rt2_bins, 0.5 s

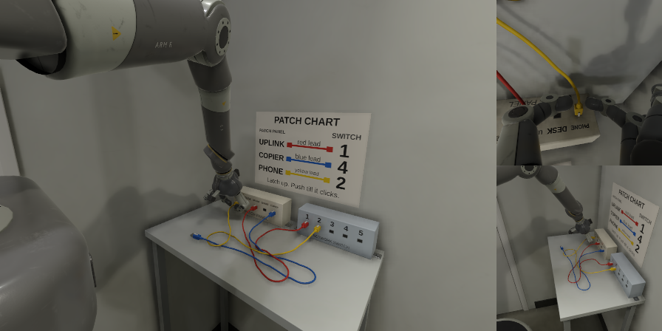R 750 358 45, 43 19 -89, -7 98 17, 19, tips 0 -22 158, 30 123 158, 0 19 160, -30 124 158. Camera 126 -241 421, 75 62 -23, 64 -77 1

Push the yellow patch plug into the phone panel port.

0 128 128 128 128 128 130 243 128 133 127 128 129 128 128 123 128 128 128 128
